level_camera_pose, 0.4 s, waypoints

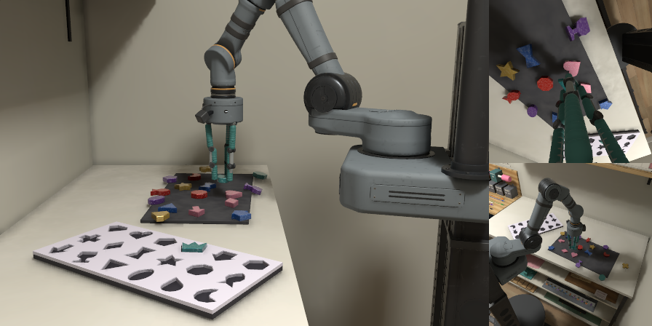R -53 301 1300, 0 100 0, 99 0 17, 32. Base. Camera 1197, 0 20 98, 100 0 0
R487575575500600500599500517032 B500500500

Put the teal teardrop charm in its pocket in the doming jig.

R483574538500600500600500501023
